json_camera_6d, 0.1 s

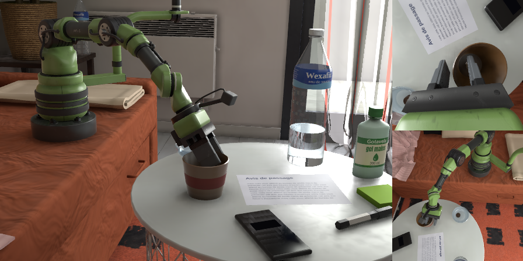R 35 60 981, 49 87 1, -24 15 -96, 39. Camera 870, 1 -95 -31
{"arm": {"position": [0.035, 0.060, 0.981], "rotation": [0.835, -0.470, -0.287, -0.244, 0.151, -0.958], "gripper": 0.039}}

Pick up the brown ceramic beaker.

{"arm": {"position": [0.035, 0.060, 0.980], "rotation": [0.835, -0.470, -0.287, -0.244, 0.150, -0.958], "gripper": 0.010}}
